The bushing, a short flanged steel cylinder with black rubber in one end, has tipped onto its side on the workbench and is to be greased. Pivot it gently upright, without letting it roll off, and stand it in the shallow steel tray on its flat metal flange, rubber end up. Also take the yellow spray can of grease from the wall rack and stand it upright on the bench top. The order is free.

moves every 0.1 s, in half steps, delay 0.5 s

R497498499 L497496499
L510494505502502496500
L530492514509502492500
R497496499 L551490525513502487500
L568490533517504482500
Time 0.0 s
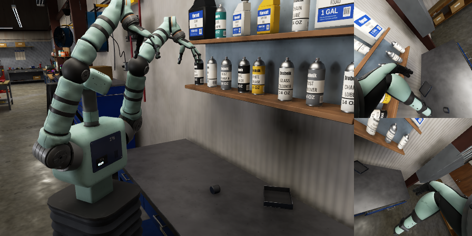C514 R472504511500600500588500452081t513490603i518589604m503590605e412514490 L513514588500600500412500548080t513510603i518411604m503411605e456516561

L578492538521506480500
R497498499 L583494538524506478500
L583498535525506475500
L581502534526506474500e549524514
L577504532526506474500e541524509
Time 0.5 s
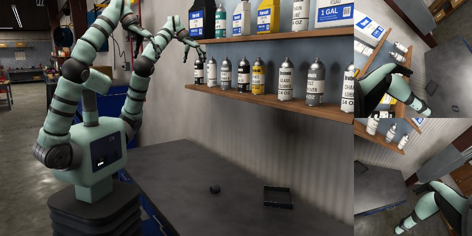C514 R471504511500600500588500452081t513490603i518589604m503590605e412515490 L520513592506600506413502549080t513510603i518411604m503411605e463517563

L573508530526506474500
L571512526526506474500
L570518525526506474500
L566524522526504474500
L560528521527504476500
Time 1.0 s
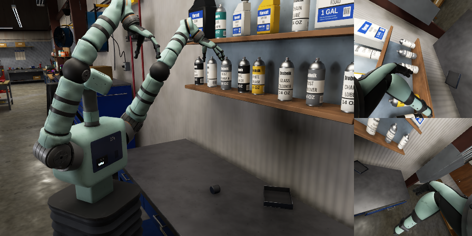C514 R472504512500600500588500452081t513490603i518589604m503590605e412515490 L546513604528592529417507556080t513510603i518411604m503410605e479523570

L557530519527504476500
L553534516527504476500
L550538516528504477500
L550540516528504477500
L549542519528504477500
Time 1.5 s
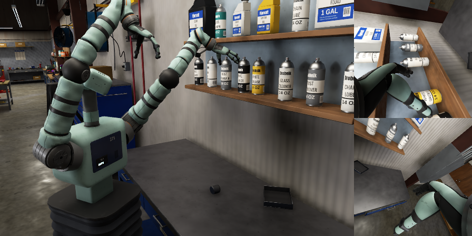C514 R472504512500600500588500452081t513490603i518589604m503590605e412515490 L565518612547576546422511562080t513510603i518411604m503410605e489531568

L550542523529502479500
L548538527529502482500
L547530530528502485500
L541522528525502487500
L531514528520502490500
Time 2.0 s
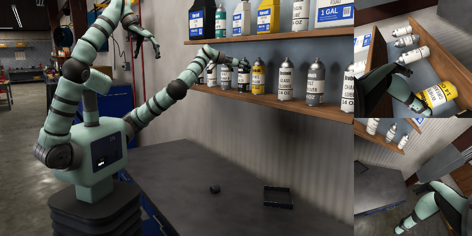C514 R471504511500600500588500452081t513490603i518589604m503590605e412515490 L583529618564546562428509568080t513510603i518411604m503410605e498543562

L518506517512502493500e510510515
Le504502507
hold
hold
L496496498
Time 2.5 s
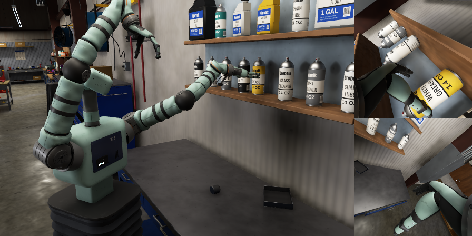C514 R472504512500600500588500452081t513490603i518589604m503590605e412514490 L596537626569522569430502571080t513510603i518411604m503410605e506556564

hold
hold
L496494500
L493492500
hold
